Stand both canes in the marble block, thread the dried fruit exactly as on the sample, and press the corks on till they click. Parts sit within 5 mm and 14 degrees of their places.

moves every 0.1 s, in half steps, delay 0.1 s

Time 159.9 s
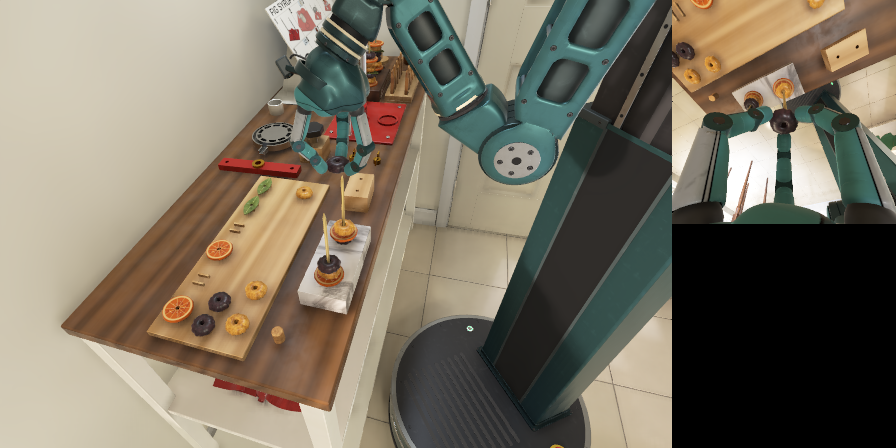C543 R493578366500600500595500531031t500476652i521512652m480512652e554568356

R502516499500498500500i494495497m505495497
R500520500i494495498m505495498
R500526500i494495498m505495498
R500534500i494495498m505495498
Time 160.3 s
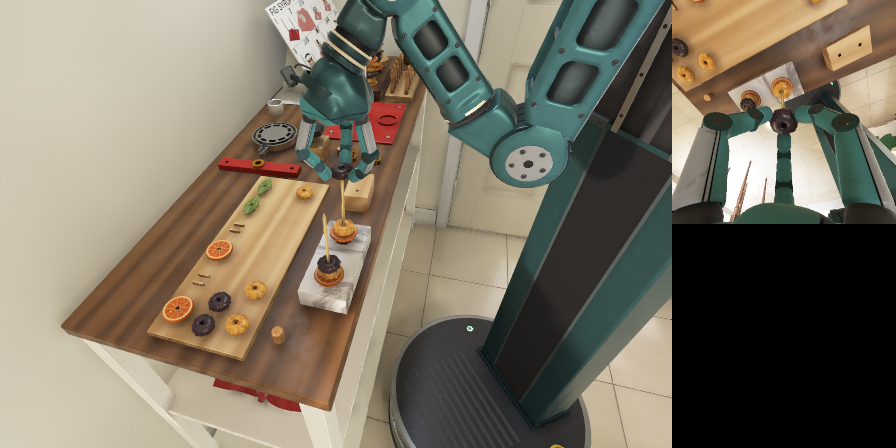C543 R494582366500600500595500532031t500475652i520512652m480512651e557569355

R497542500i494495497m506495497
R496556498i495495497m506495497
R496566498i495495497m506494497
R498568497i495496497m505494497
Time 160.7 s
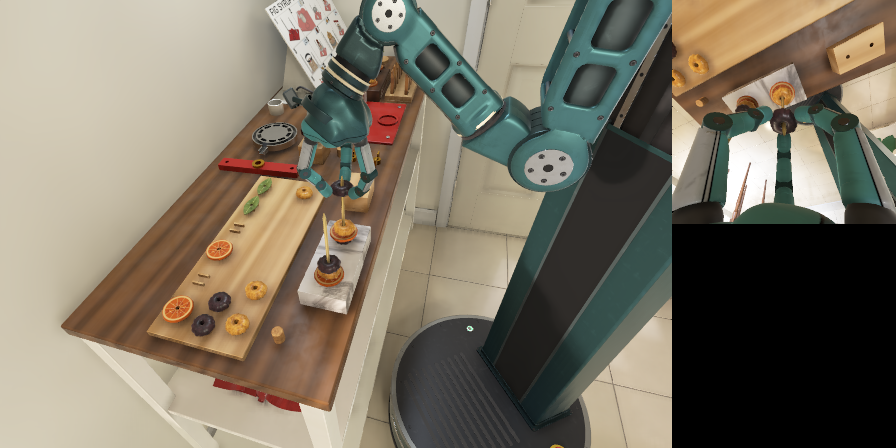C543 R493593366500600500595500532031t500475652i520512652m480512652e564569352

R498562497i495495498m505494498
R499546498i495495498m505494498
R497530500i495495498m505495498
R499516498i494495497m505494497
